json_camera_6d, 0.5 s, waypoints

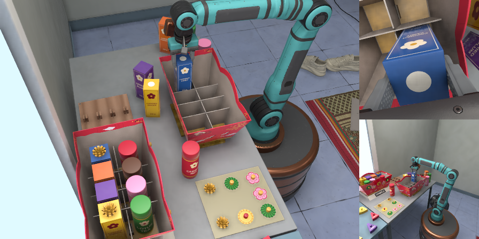R 13 -229 1461, 0 64 77, -96 21 -18, 61. Base. Camera 1188, 1 -64 -77
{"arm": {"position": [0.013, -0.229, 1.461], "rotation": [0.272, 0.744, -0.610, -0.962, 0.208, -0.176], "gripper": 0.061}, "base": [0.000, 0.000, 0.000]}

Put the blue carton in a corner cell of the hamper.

{"arm": {"position": [0.013, -0.185, 1.509], "rotation": [0.272, 0.744, -0.610, -0.962, 0.206, -0.177], "gripper": 0.055}, "base": [0.000, 0.000, 0.000]}
